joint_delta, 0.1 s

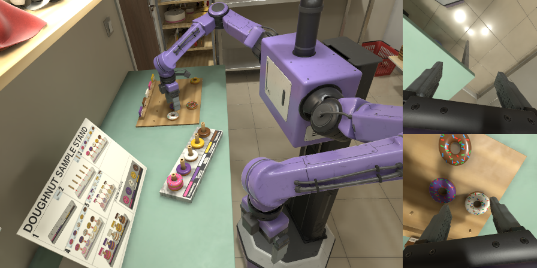R joints 125 63 43 107 -54 -85 41, 481 -330 74, 0 0 -100, -34 94 0, 70. L joints 31 125 146 127 89 89 -172, 334 440 171, 0 0 -100, -34 94 0, 94. Torso joints 778. Base. Camera 472 741 780, -7 -76 -65, -98 18 -10

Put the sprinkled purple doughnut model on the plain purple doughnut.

R493571491476472486420501 L499500500500499499501500 B500500500
